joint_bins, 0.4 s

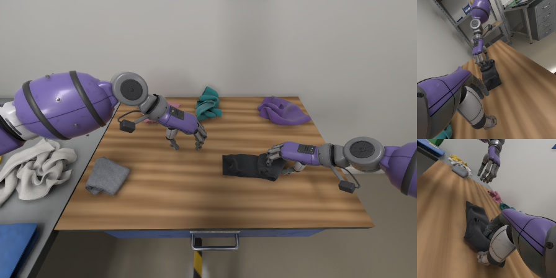R joints 87 74 -93 105 124 -21 -65, 449 -230 821, 13 19 -97, 52 82 23, 36, tips 15 22 124, 21 73 125, 4 73 125, -12 71 122. L joints 96 45 -79 102 97 -58 -37, 471 65 907, 0 -1 -100, -7 100 -1, 48, tips 15 -15 124, 21 -79 126, 4 -79 125, -13 -79 122. Torso joints 426. Base. Head 0 50. Camera 165 0 1304, 64 0 -77, 0 -100 0

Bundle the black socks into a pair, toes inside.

129 126 127 128 125 129 132 37 128 130 128 128 124 128 128 125 128 128 123 128 128 128 128 128 128 128 128 129 128 128 128 128 128 128 128 128 128 128 128 128 128 128 128 128 128 128
